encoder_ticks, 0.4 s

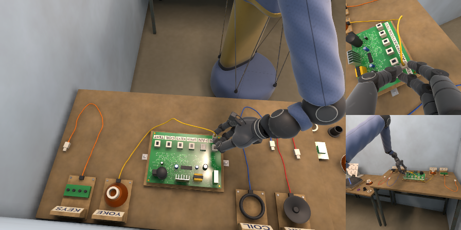R joints -41 138 -2 91 -71 26 -9, 580 -806 98, -40 -34 -85, -48 87 -12, 0, tips 0 -14 176, 15 18 179, -15 -3 173. Torso joints 607. Base. Camera 770 -1082 855, -42 21 -89, 48 88 -2
1582,3615,2025,3080,1239,2343,1948,0,0,-14,176,15,18,179,-15,-3,173,607,0,0,2048

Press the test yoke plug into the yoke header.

1551,3613,2049,3033,1222,2346,1918,0,0,0,169,15,-6,168,-15,-5,172,606,0,0,2048
